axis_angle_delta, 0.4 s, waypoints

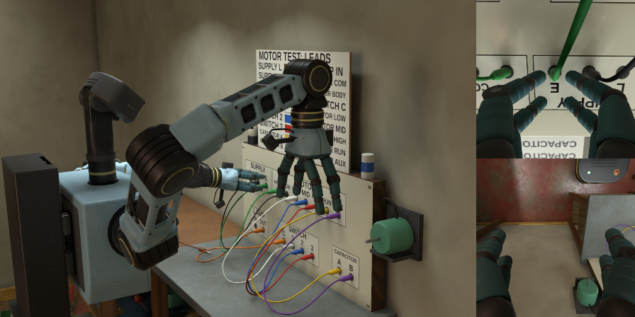R 321 -419 383, 0 0 -100, 0 100 0, 112, tips 19 -66 131, 19 66 131, -19 66 131, -19 -66 131. L 596 274 234, 98 0 -21, 0 100 0, 22, tips 19 19 131, 19 -19 131, -19 -19 131, -19 19 131. Base. Camera -298 -1344 691, 45 87 -20, 89 -46 -3

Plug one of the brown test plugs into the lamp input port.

right position: -0.1 0.0 0.0; index: 0.0 0.0 0.0; middle: 0.0 0.0 0.0; ring: 0.0 0.0 0.0
left position: -10.6 0.2 2.5; rotation: 0.08 0.72 -0.69 21.8; gripper: 2.1; thumb: 0.0 0.1 0.0; index: 0.0 0.0 0.0; middle: 0.0 0.0 0.0; ring: 0.0 0.0 0.0
base: 0.0 0.0 0.0
